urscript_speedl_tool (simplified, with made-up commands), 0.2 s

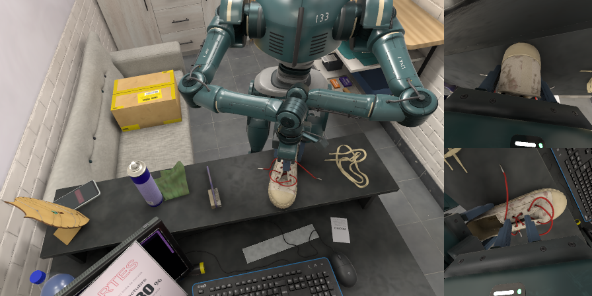R 135 703 480, 4 100 -1, -30 0 -96, 28. L 151 760 548, -12 90 -42, 95 -1 -30, 65. Base. Camera 785, -7 79 61, 100 9 0

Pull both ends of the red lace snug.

right: speedl(in_tool([0.000, 0.000, 0.007, 0.00, 0.00, 0.00]), a=5)
right: rq_move(190)
left: speedl(in_tool([0.000, 0.000, 0.000, 0.00, 0.00, 0.00]), a=5)
left: rq_move(125)
set_base([0.000, 0.000, 0.00])
